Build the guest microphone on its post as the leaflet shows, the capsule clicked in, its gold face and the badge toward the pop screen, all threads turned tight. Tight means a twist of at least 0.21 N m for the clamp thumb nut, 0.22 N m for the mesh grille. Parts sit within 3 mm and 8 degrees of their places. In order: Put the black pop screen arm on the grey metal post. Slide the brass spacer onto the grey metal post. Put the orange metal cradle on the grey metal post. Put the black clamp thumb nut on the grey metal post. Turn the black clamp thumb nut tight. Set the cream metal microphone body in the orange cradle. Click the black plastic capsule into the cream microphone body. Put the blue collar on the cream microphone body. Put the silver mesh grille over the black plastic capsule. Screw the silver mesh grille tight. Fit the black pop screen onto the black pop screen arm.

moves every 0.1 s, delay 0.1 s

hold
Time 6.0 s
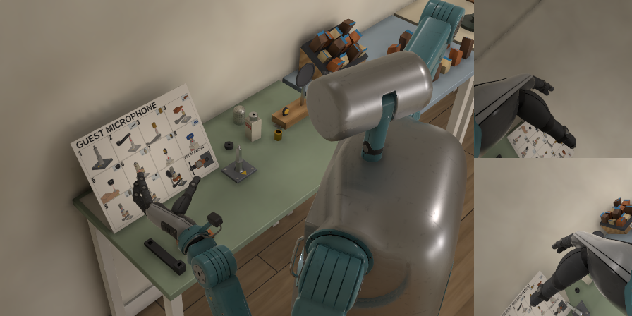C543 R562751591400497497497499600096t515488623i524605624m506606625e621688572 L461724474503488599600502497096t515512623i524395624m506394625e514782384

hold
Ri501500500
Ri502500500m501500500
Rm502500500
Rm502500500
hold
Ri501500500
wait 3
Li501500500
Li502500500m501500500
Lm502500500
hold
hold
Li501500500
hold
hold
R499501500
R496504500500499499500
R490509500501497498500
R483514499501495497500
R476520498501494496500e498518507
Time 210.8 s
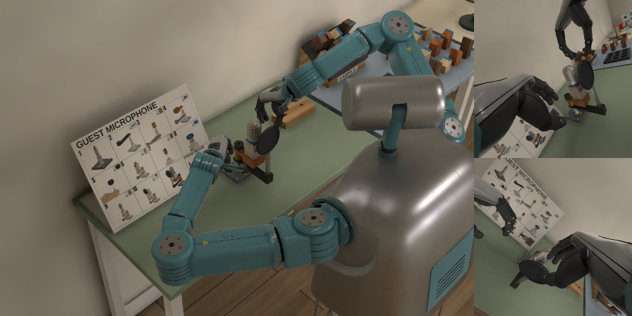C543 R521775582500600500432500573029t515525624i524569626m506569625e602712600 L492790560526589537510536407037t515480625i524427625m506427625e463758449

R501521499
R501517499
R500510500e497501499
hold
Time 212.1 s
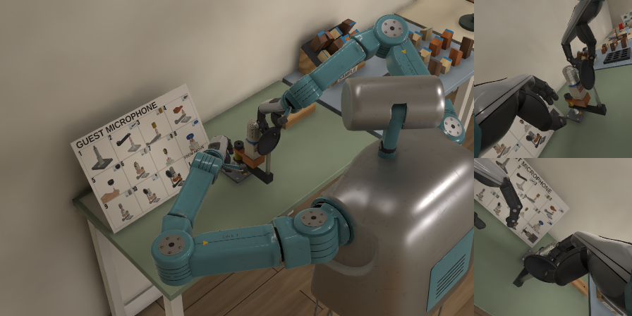C543 R522783582500600500432500573014t515531624i524559626m506561625e600716601 L492790560526589537510536407037t515480625i524427625m506427625e463758449

Rt500504500i500494500m500495500
Rt500504500i500494500m500495500
Rt500499500i500498499m500494500
Rt500503499i499497498m500499499
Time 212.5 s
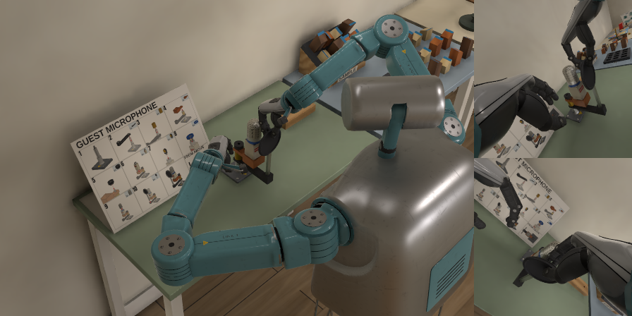C543 R521783582500600500432500573006t515534625i525554626m506555626e600716601 L492790560526589537510536407037t515480625i524427625m506427625e463758449

Rt500508498i498495498m500498498
Rt501513496i499497498
Ri499498498m500498498
hold
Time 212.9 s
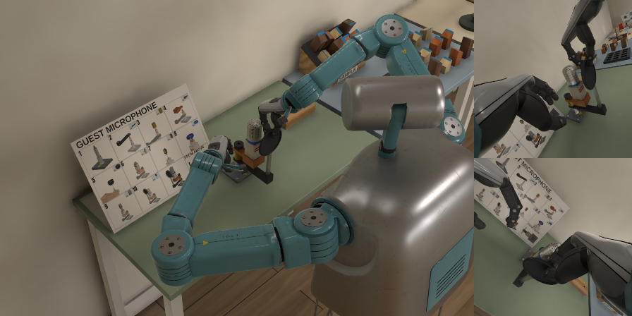C543 R521783582500600500432500573004t515533625i524551626m506553625e600716601 L492790560526589537510536407037t515480625i524427625m506427625e463758449

Rt501510497
Ri500498498
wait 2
R499500501
R498500502
hold
Rt501508498i499499499m500499500
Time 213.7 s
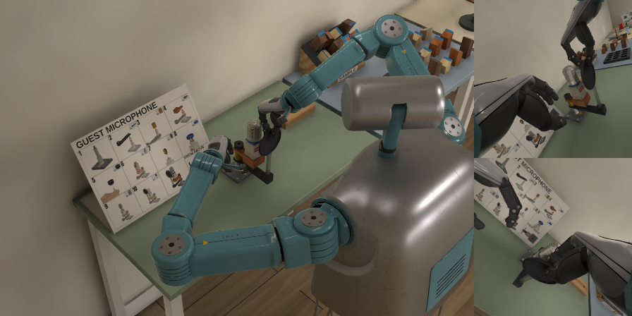C543 R521783582500600500432500573004t515533624i524551626m506553624e600716601 L492790560526589537510536407037t515480625i524427625m506427625e463758449

Rt500503499i500499500
Rt500499500i500501500m500501500
Rt500499500i500502501
Rt500498500m500502500
Rt500498500i500506501m500503500
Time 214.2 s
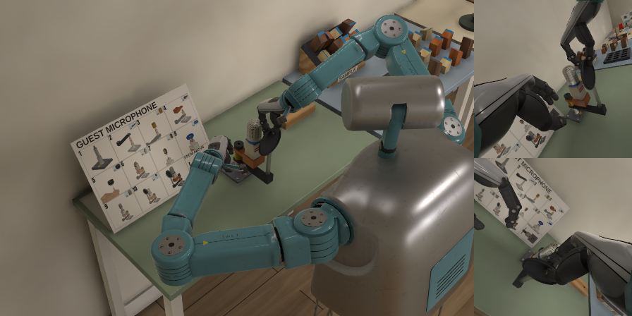C543 R521783582500600500432500573006t515531625i523552626m506554624e599716601 L492790560526589537510536407037t515480625i524427625m506427625e463758449

Rt500495499i501510501m500507500
Rt501493500i500516500m500509501
Rt501496500i500513499m500508501
Rt501500500i500509499
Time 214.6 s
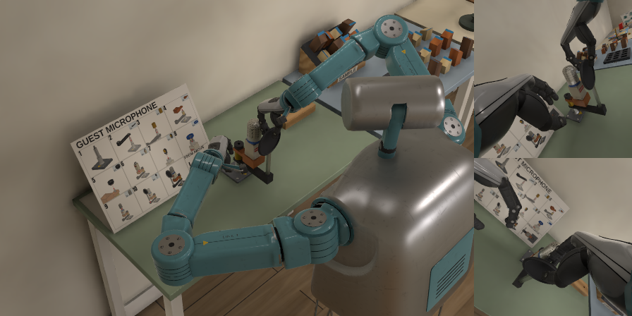C543 R521783582500600500432500573020t515526624i523561628m507562625e600716601 L492790560526589537510536407037t515480625i524427625m506427625e463758449

Rt500503500i501502498
Rm500501500
Ri500499499
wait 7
R500490500
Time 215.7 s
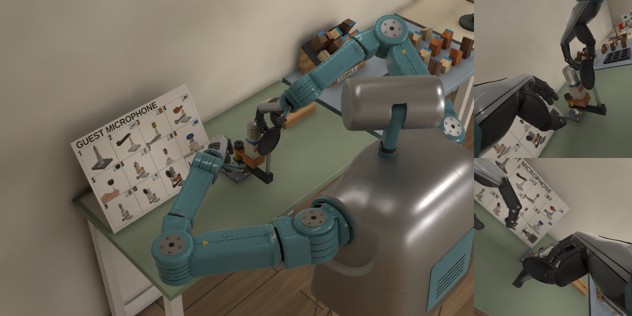C543 R521783582500600500432500573022t515528624i524565625m507565625e600716601 L492790560526589537510536407037t515480625i524427625m506427625e463758449

R500479500
R500472500
R502472502501500500500t500497500i500503500m500503500
R509482515505496502500t500492500i500509500m500509500
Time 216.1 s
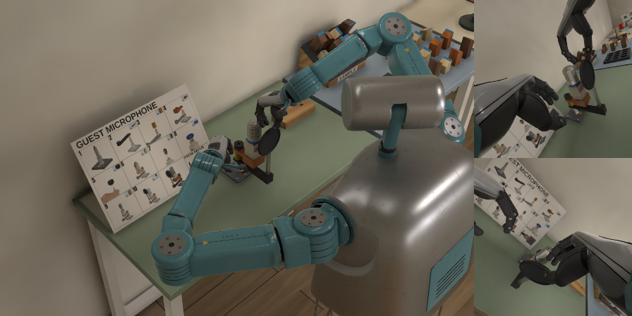C543 R521776582499600500432500573022t515528624i524565625m507565625e601713600 L492790560526589537510536407037t515480625i524427625m506427625e463758449

R517495530509493505500t500486500i500514500m500514500e533502512
R523510540512490507500t500483500i500517500m500517500e543511518
R525519544513489508500t500482500i500518500m500518500e547521520
R525525544513489508500t500484500i500515500m500515500
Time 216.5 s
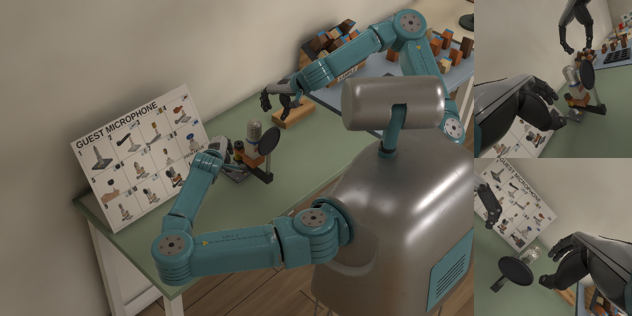C543 R527773594493599511426487566047t515516625i524579625m507578625e614714604 L492790560526589537510536407037t515480625i524427625m506427625e463758449

R525527543513489509500
R524527541512489509500
R523525539511490509500
R518520531508492507500e539527500
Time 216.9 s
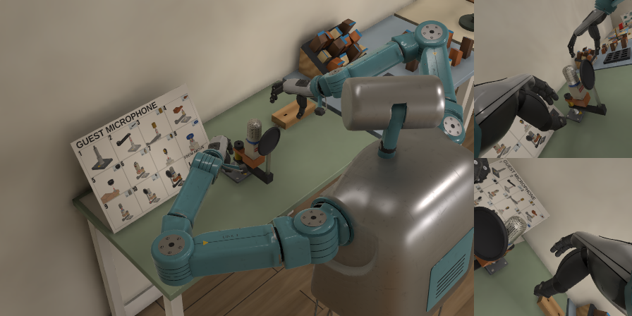C543 R537784612477594527419467549077t515500625i524593625m507593625e635729611 L492790560526589537510536407037t515480625i524427625m506427625e463758449

R512515521506494505500
R506507510503497503500
R502503504
hold
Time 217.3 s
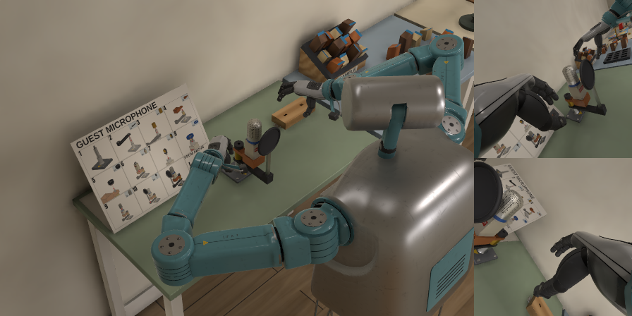C543 R542790622467589533419456538078t515500625i524593625m507593625e647738611 L492790560526589537510536407037t515480625i524427625m506427625e463758449

hold
hold
hold
hold
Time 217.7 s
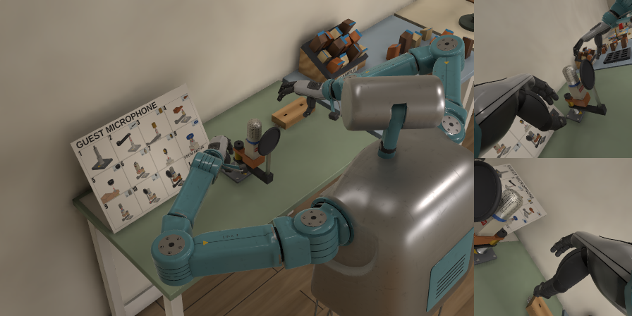C543 R542790622467589532419456538078t515500625i524593625m507593625e648738611 L492790560526589537510536407037t515480625i524427625m506427625e463758449

hold
hold
hold
hold
